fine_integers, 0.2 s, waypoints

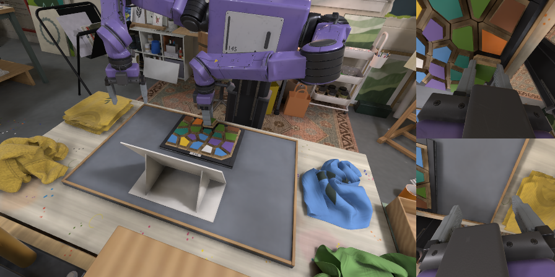R 432 -332 148, 0 1 -100, 50 -87 0, 94. L 318 -75 66, -2 12 -99, -98 -20 0, 35. Base. Camera 930 149 552, -70 -25 -67, -37 93 4
43198,-33238,14781,-30329,-8037,-78,9400,31818,-7524,6634,-23725,19330,1437,3539,0,0,0

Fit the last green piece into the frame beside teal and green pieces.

43219,-33203,14776,-30335,-8037,-70,9400,31869,-7503,5255,-23753,19358,1463,3251,-6,1,-2
